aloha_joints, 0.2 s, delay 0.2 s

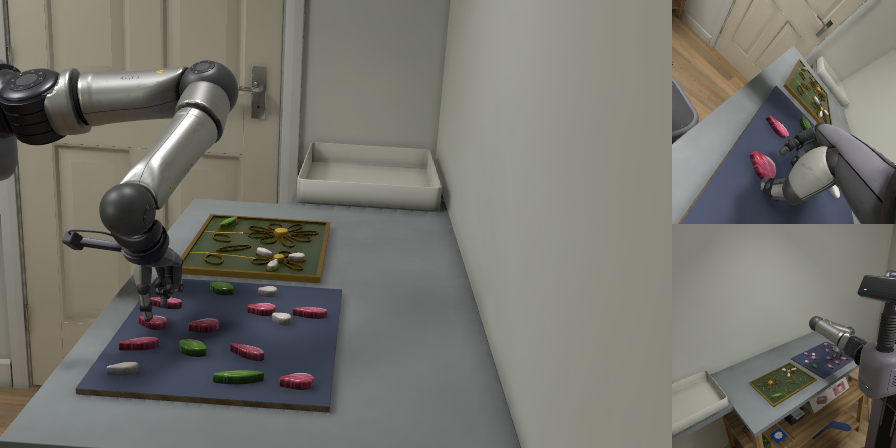R joints 116 63 -91 113 -95 102 -5, -10 -445 41, 0 0 -100, 99 17 0, 23, tips 12 15 104, 13 64 105, 6 37 62, -8 33 55. Torso joints 741. Base. Camera -894 -1115 520, 87 38 -30, 42 -91 5
[2.027, 1.103, -1.596, 1.966, -1.665, 1.781, -0.085, 0.29, 0.012, 0.015, 0.104, 0.013, 0.064, 0.105, 0.006, 0.037, 0.062, -0.008, 0.033, 0.055, 0.741, 0.000, 0.000, 0.000]

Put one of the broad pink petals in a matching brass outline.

[2.030, 1.105, -1.583, 1.962, -1.660, 1.768, -0.082, 0.26, 0.012, 0.017, 0.104, 0.013, 0.062, 0.105, 0.006, 0.037, 0.061, -0.008, 0.033, 0.055, 0.741, 0.000, 0.000, 0.000]
